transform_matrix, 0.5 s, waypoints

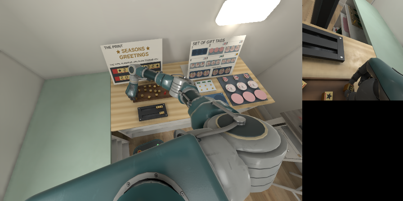R 488 -33 832, 0 -1 -100, -76 65 -1, 5, tips 15 32 125, 16 60 126, 6 44 74, -10 40 66, -21 39 60. Base. Head -20 64. Camera 112 -24 1520, 41 -15 -90, -34 -94 0
matrix: -0.650 -0.760 -0.004 0.488 -0.760 0.650 -0.013 -0.033 0.013 -0.006 -1.000 0.832; gripper: 0.005; thumb: 0.015 0.032 0.125; index: 0.016 0.060 0.126; middle: 0.006 0.044 0.074; ring: -0.010 0.040 0.066; little: -0.021 0.039 0.060
base: 0.000 0.000 0.000
head: -0.350 1.118

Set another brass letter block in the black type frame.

matrix: -0.585 -0.811 -0.002 0.461 -0.811 0.585 -0.012 -0.051 0.012 -0.005 -1.000 0.865; gripper: 0.000; thumb: 0.017 0.045 0.121; index: 0.018 0.049 0.122; middle: 0.006 0.044 0.069; ring: -0.010 0.040 0.060; little: -0.020 0.040 0.054
